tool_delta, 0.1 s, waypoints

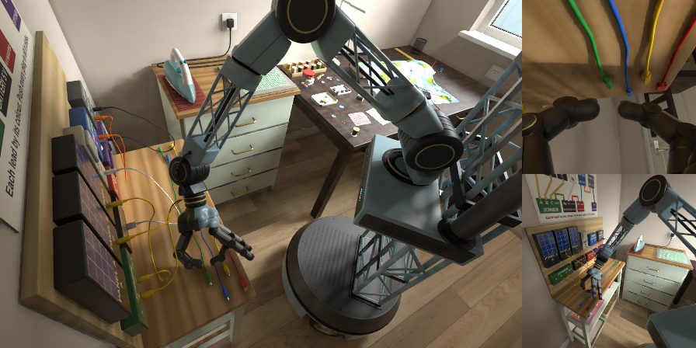R -82 732 285, 22 71 -67, 97 -10 21, 20, tips 0 -23 158, 30 125 156, 0 21 160, -30 125 157. Base. Camera 1519, 8 75 66, 99 -10 0

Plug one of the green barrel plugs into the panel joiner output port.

R502500516501501499499t500500500i500501501m500501499r500500500 B500500500
